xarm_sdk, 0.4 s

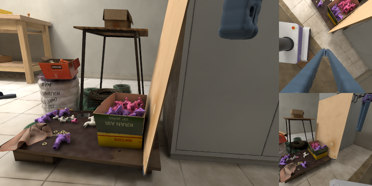R 27 -528 604, 0 -1 -100, 0 -100 1, 0. Camera -67 -225 560, 71 -65 -29, -67 -74 4
arm.set_servo_cartesian([26.9, -528.0, 603.7, 179.3, -0.1, -0.1])
arm.set_gripper_position(0)

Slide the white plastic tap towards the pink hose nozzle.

arm.set_servo_cartesian([126.2, -459.0, 607.4, 185.5, 0.6, 2.1])
